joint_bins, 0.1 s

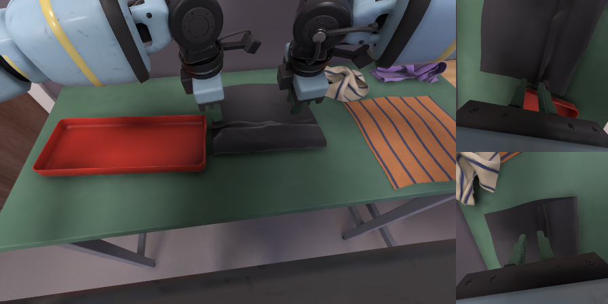R joints 142 38 -108 107 -92 83 -22, 542 -200 58, 20 -14 -97, -98 -1 -20, 23. L joints 127 12 -88 88 88 -84 -14, 542 -23 59, 13 -13 -98, -99 -1 -13, 23. Torso joints 312. Base. Head -7 56. Camera 214 -9 380, 55 -7 -83, -12 -99 0

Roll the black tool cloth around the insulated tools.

129 129 128 131 128 128 130 54 129 129 128 131 128 128 130 54 128 122 128 128 128 128
